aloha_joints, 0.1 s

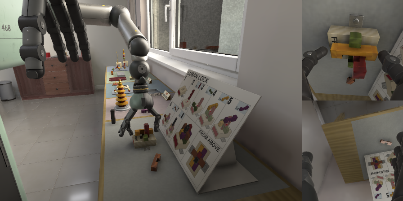R joints 157 62 -129 138 -84 35 68, 352 -301 369, 1 1 -100, 0 100 1, 126, tips 0 -75 145, 23 74 147, 0 74 147, -23 74 147. L joints 89 23 -117 100 -51 -3 -7, 484 39 54, 1 -21 -98, 99 13 -1, 81, tips 0 51 144, 23 -87 141, 0 -48 146, -23 -87 141. Torso joints 722. Base. Camera 471 -603 396, 7 94 -33, 100 -8 -3
[1.557, 0.395, -2.042, 1.741, -0.893, -0.054, -0.122, 0.64, 0.000, 0.051, 0.144, 0.023, -0.087, 0.141, 0.000, -0.048, 0.146, -0.023, -0.087, 0.141, 2.735, 1.075, -2.253, 2.415, -1.464, 0.604, 1.193, 1.00, 0.000, -0.075, 0.145, 0.023, 0.074, 0.147, 0.000, 0.074, 0.147, -0.023, 0.074, 0.147, 0.722, 0.000, 0.000, 0.000]

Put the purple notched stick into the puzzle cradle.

[1.557, 0.395, -2.042, 1.741, -0.893, -0.054, -0.122, 0.67, 0.000, 0.052, 0.145, 0.023, -0.091, 0.138, 0.000, -0.050, 0.146, -0.023, -0.091, 0.138, 2.735, 1.075, -2.253, 2.415, -1.464, 0.604, 1.193, 1.00, 0.000, -0.075, 0.145, 0.023, 0.074, 0.147, 0.000, 0.074, 0.147, -0.023, 0.074, 0.147, 0.722, 0.000, 0.000, 0.000]
